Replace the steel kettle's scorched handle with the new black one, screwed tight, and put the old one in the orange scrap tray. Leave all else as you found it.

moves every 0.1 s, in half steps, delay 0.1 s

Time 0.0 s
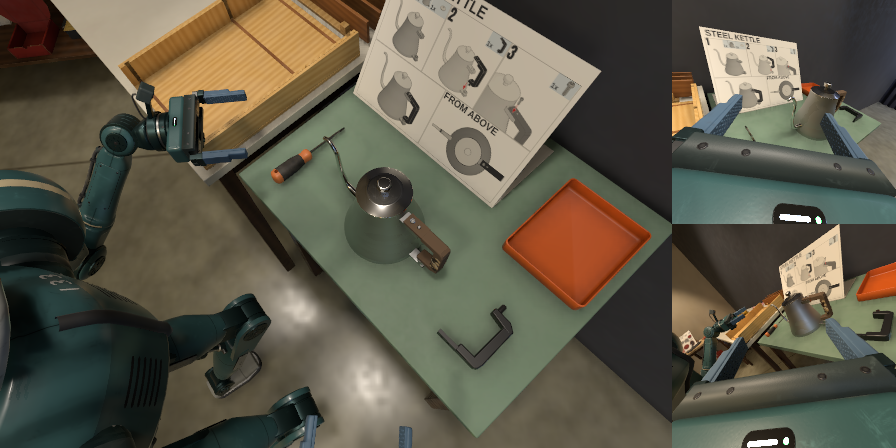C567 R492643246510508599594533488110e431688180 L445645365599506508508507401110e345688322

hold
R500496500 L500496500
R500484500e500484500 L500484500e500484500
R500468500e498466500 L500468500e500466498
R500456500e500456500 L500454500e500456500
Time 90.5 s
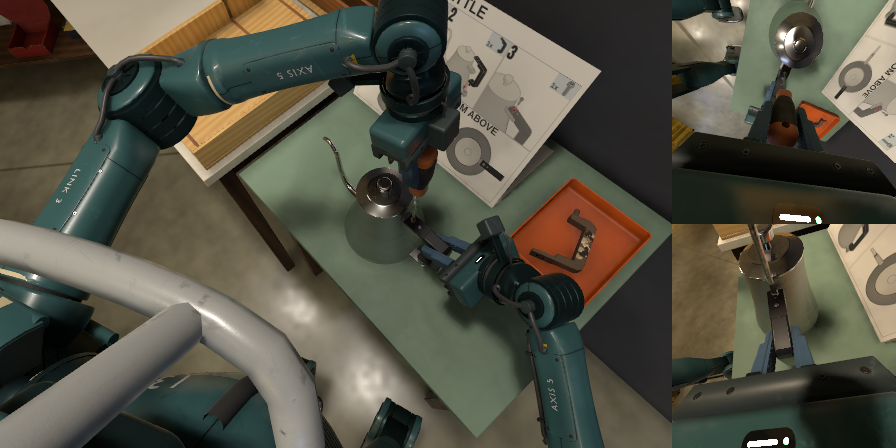C567 R523669312446561558574501568022e558657209 L516622320510599492563500577032e438589330

L494504508514500517500e522470490
L497504505e518472491
L500504502508498508500e515480492
L502504501
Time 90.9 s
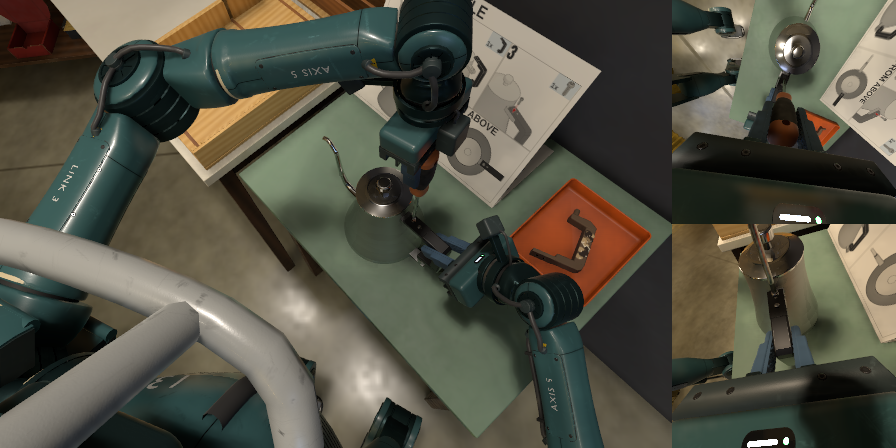C567 R523669312446561558574500567022e558657209 L516622320502600498563501577031e441583329

hold
hold
hold
L497504503504548501500
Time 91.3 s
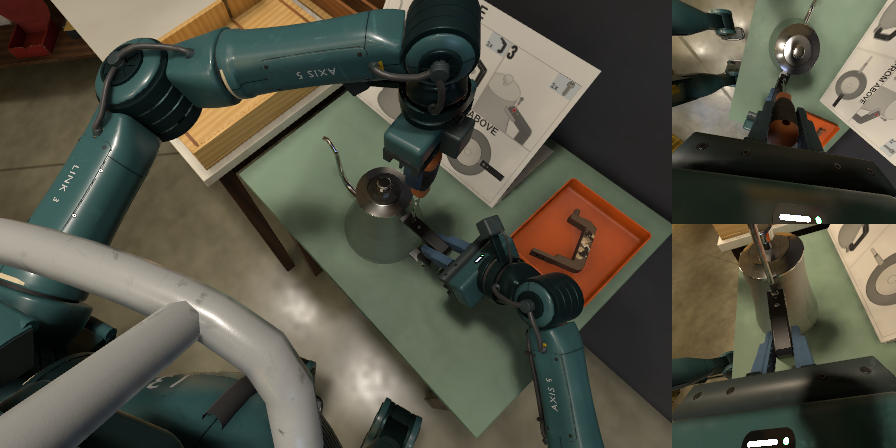C567 R523669312446561558574501568022e558657209 L517622320501600498563501578031e443582328

L495504503504598501500
L495504503504616501500
L495504503504616501500
L495502503504618501500
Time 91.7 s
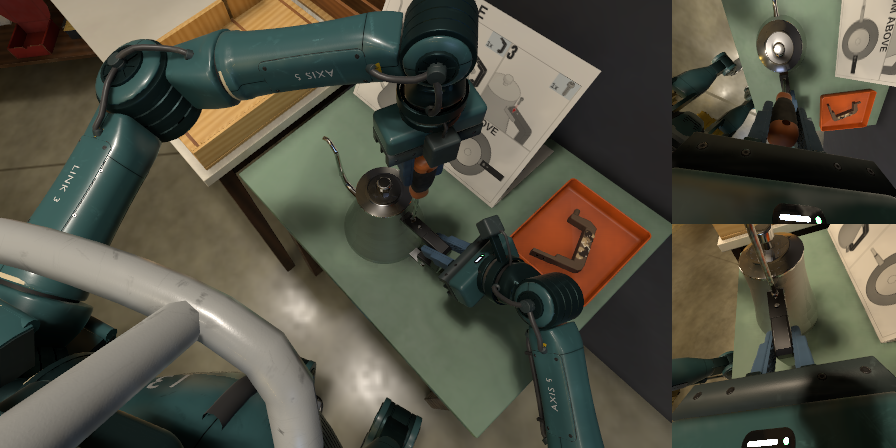C567 R523669312446561558574501568022e558657209 L516622319501600498599499510031e442583328

L495502505504618501500
L495502505504618501500
L495502505504618501500e494482499
L495502505504618501500
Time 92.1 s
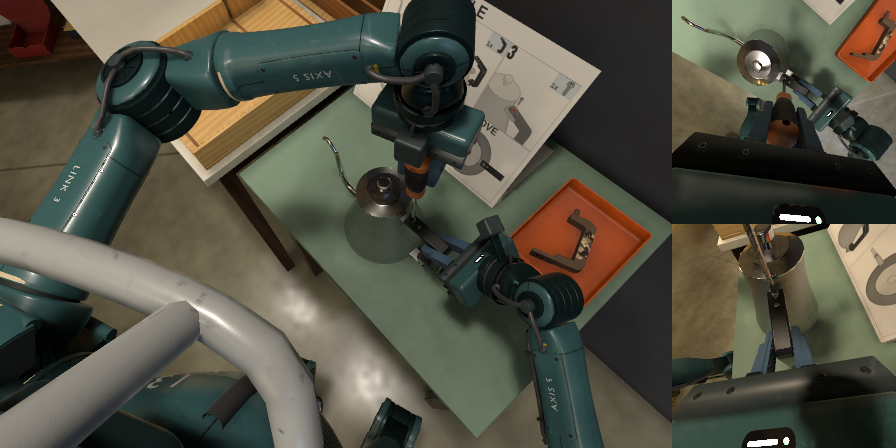C567 R523669312446561558574501568022e558657209 L515622319501600499579499438031e442583328

L498502507502618501500
L498502507502618501500
L498502507502616500500
L497502505502616500500
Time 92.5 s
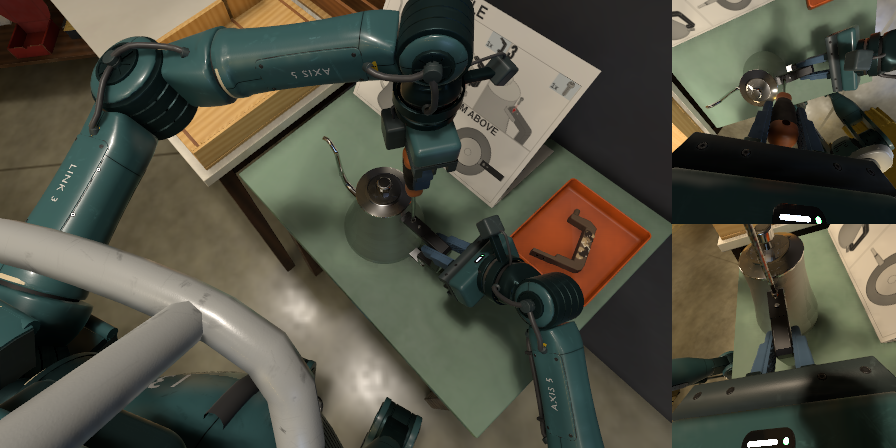C567 R523669312446561558574501568022e558657209 L515622320501600499492499400031e441582328

L499502504502616501500
L499502504502618501500
L499502504502618501500
L499502504502616501500
